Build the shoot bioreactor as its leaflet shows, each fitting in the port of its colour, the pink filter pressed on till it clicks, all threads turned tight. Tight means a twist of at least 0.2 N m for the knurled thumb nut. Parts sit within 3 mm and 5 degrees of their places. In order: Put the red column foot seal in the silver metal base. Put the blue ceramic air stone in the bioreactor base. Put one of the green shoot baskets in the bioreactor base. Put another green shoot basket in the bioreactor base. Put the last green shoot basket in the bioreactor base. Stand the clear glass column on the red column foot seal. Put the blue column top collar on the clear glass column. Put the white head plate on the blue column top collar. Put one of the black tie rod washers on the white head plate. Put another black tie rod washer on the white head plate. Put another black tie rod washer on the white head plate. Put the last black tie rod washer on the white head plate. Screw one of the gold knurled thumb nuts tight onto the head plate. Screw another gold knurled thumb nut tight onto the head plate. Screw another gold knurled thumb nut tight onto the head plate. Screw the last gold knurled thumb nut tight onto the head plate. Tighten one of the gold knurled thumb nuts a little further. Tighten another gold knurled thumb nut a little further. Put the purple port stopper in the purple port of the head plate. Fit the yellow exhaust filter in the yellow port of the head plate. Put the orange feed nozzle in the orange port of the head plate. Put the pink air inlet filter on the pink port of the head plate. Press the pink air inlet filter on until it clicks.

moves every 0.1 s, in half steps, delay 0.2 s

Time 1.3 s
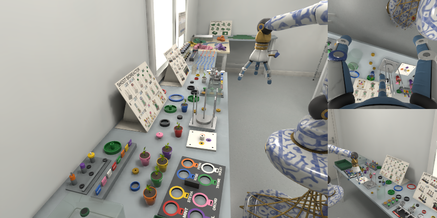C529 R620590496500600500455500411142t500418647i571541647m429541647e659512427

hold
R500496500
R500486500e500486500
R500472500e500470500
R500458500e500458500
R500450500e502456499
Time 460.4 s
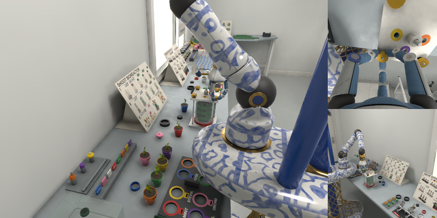C529 R561601463500600500563500577019t500483646i516508645m485510646e515499409

R501498502500506500500
R500498500500506500500
R500498500500506500500
R499498503500506500500
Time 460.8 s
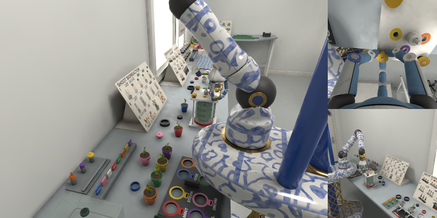C529 R561601463500600500567500575019t500483646i516508645m485510646e515499409

R499498503500506500500i466484475m530477474
R501498502502506499500
R500498500502506499500
R500498500500508500500
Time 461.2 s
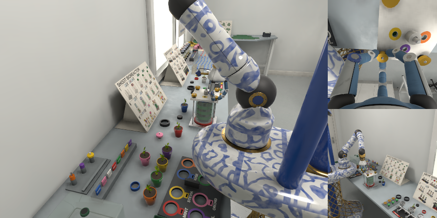C529 R561601463500600500569500572019t500483646i516509645m485509646e514499409

R501498502500508500500
R501498502500506500500
R500498500500506500500
R500500500500506500500
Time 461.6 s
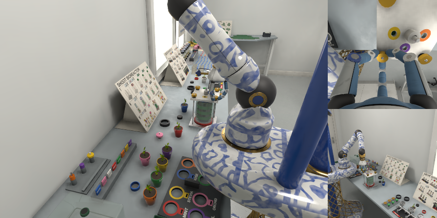C529 R561601463500600500572500569019t500483646i516509645m485509646e513500409

R500498500500506500500
R500498500500506500500
R501500502500508500500
R500498500500508500500e491510500
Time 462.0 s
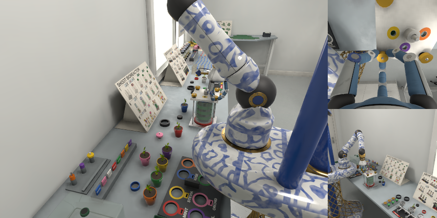C529 R561601463500600500575500566019t500483646i516509645m485509646e513500409

R500498500500506500500
R500500500500506500500
R500498500500506500500
R500498500500506500500
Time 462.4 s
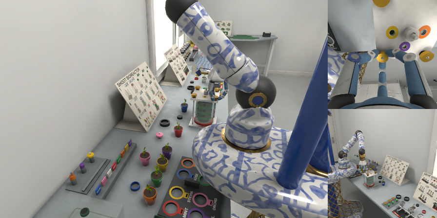C529 R561601463500600500578500563019t500483646i516509645m485509646e512502410

R500500500502506499500
R500498500502508499500
R500498500500508500500
hold
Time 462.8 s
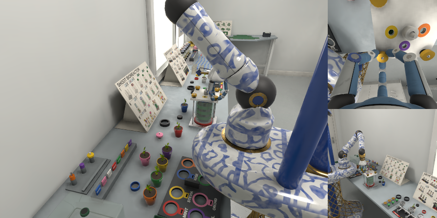C529 R561601463500600500580499560019t500483646i516509645m485509646e511502409

R501498502500506500500
R501498502500508500500
R500500500500508500500
R500500500500506500500i466485475m529476474
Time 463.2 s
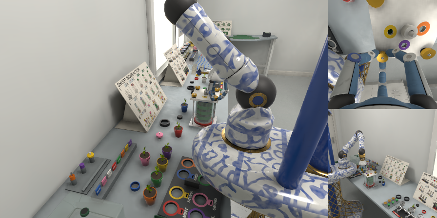C529 R561601463500600500582500557019t500483646i516508645m485509646e511503410

R500498500500506500500
R500498500500506500500
R500500500500500500500
hold
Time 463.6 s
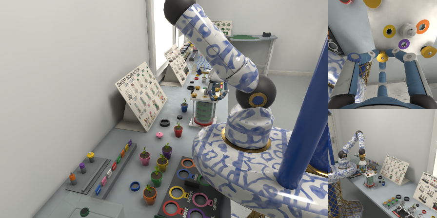C529 R561601463500600500584500554019t500483646i516509645m485509646e511503410

hold
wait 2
R500498500500504500500
R501498502500508500500
R501498502500510500500
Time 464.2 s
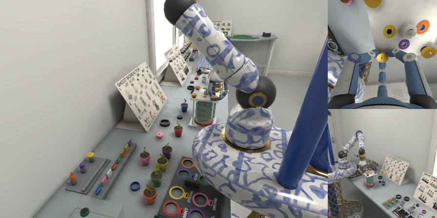C529 R561601463500600500584500555019t500483646i516509645m485509646e511503410

R501498502500510500500
R501498502500510500500
R501498502500510500500
R501498502500508500500
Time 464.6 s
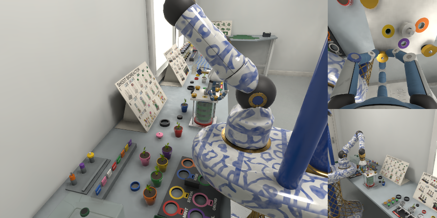C529 R561601463500600500587500550019t500483646i516509645m485509646e510504410

R501498502500508500500
R501498502502510499500
R501498502502510499500
R501498502500510500500
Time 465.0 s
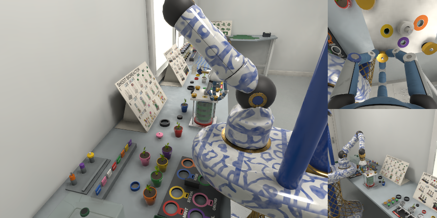C529 R561601463500600499589500545019t500483646i515509645m485509646e510504410

R501498502500510500500
R501498502500510500500
R501498502500510500500
R501498502500510500500
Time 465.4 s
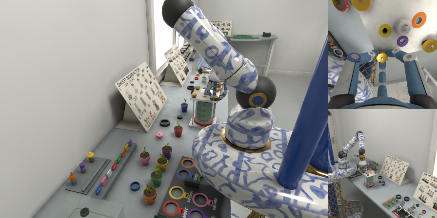C529 R561601463500600500592500539019t500483646i516509645m485509646e509505410

R501498502500510500500
R501498502500508500500
R501498502500506500500
hold
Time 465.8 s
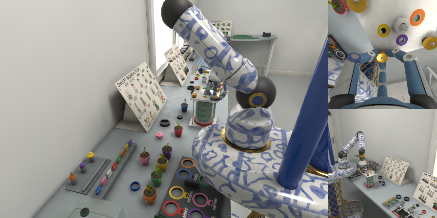C529 R561601463500600499594500534019t500483646i516508645m485509646e509505411

R501498502502504499500
hold
R501498502500506500500
hold
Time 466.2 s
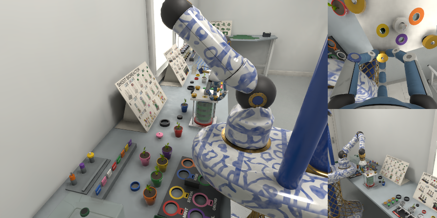C529 R561601463500600500595500532019t500483646i516508645m485509646e508506410

R501498502500504500500
R501498502500504500500t501528482i466486475m529475473
hold
R501498502500504500500
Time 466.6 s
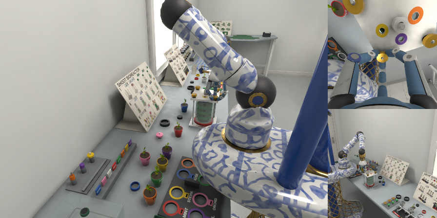C529 R561601463500600500595500530019t500483646i516508645m485509646e508506411

R500498500502506499500
hold
R501498502500504500500
R501498502500504500500
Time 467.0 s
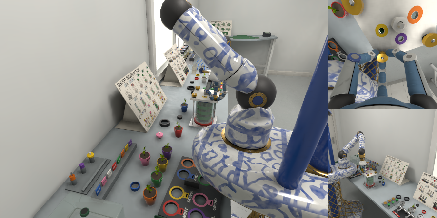C529 R561601463500600500596500528019t500483646i516508645m485509646e508506410

R501498502500506500500
hold
R501498502500504500500
R501498502500504500500
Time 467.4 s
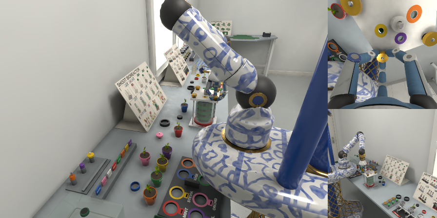C529 R561601463500600500596500526019t500483646i516508645m485509646e508506410

R501498502500506500500
hold
R501498502500504500500e491508500
R501498502500504500500e491508500
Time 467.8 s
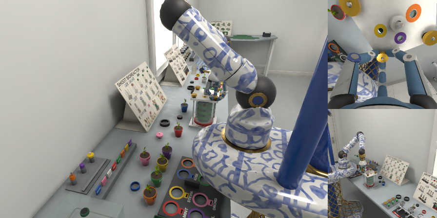C529 R561601463500600500597500524019t500483646i516508645m485509646e508507411

R500500500500500500500e504496498
hold
hold
hold
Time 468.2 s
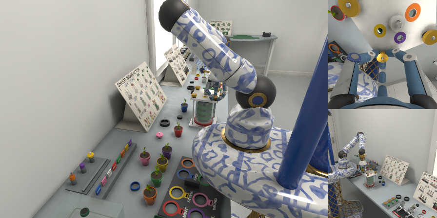C529 R561601463500600500597500524019t500483646i516508645m485509646e508506411

hold
Rt500518491i478491487m519483486
Rt500503499i496498499m504497499
Rt500499500i501500500m499500500
Rt500499500i501501500m499500500
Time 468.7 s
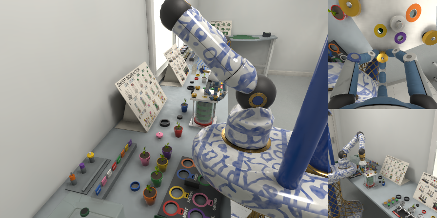C529 R561601463500600500597500524020t500482646i516509646m485509646e508506411

Rt500499499m498500499
Rt500498499i501502499m498500499
Rt500494500i505504500m495502500
Rt500494500i506505500m494503500
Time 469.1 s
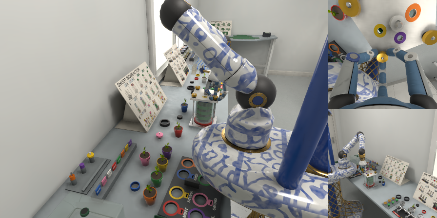C529 R561601463500600500597500524025t500479646i518509646m482511646e508507411

Ri504503501m496502501
Ri501501501
hold
hold
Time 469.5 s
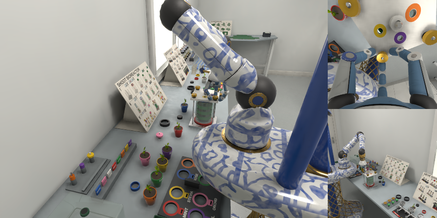C529 R561601463500600500597500524037t500474646i523513646m477513647e508507411

R500474500
R502448504500496500500
R507432517500480500500
R512432535500460500500
R518452550500442500500e539472522
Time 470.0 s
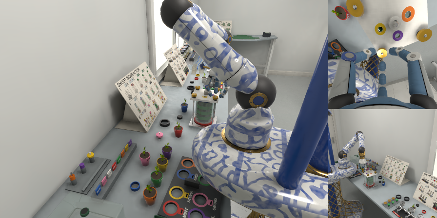C529 R561593464500600500596500529037t500474646i523513647m477513647e510503408

R520478558500434500500
R521496564500428500500
R523500563500428500500
R523506558502430499500
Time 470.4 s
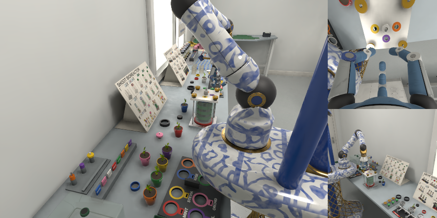C529 R565587476500600499573501568037t500474646i523513647m477513647e519498415

R520516553503438501500
R512530539503456501500e519510540
R507536521502476499500
R501526506502490499500
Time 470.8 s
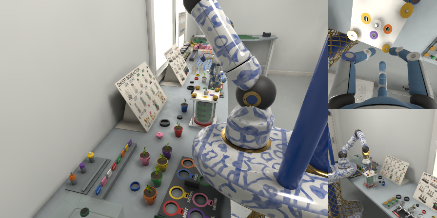C529 R569590486500600499538501593037t500474646i523513647m477513647e527498424

hold
hold
hold
hold
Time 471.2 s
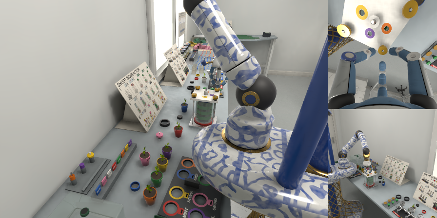C529 R570593487500600500533500594037t500474646i523513647m477513647e527499426

hold
R498510501
R498522501498500501500
R499530503
R501530502
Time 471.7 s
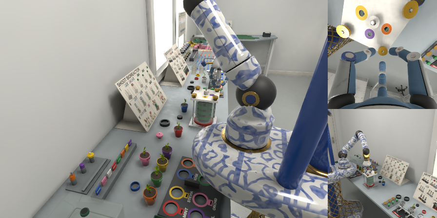C529 R569595487500600500533500594037t500474646i523513647m477513647e526500427

R500524500
R500518500
R500510500
hold
